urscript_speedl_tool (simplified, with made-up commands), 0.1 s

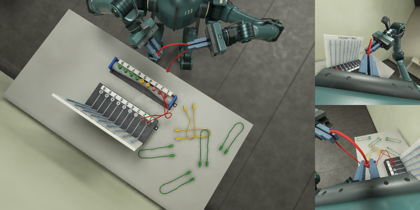R -2 723 297, 56 65 -52, -59 -12 -80, 13. L 121 693 316, -97 5 -23, -23 -3 97, 4. Base. Camera 1187, 0 99 13, 100 0 0

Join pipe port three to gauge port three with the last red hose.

right: speedl(in_tool([0.076, -0.049, -0.095, 0.08, 0.12, 0.16]), a=5)
right: rq_move(255)
left: speedl(in_tool([-0.023, 0.000, 0.006, -0.14, 0.43, 0.04]), a=5)
left: rq_move(255)
set_base([0.000, 0.000, 0.00])
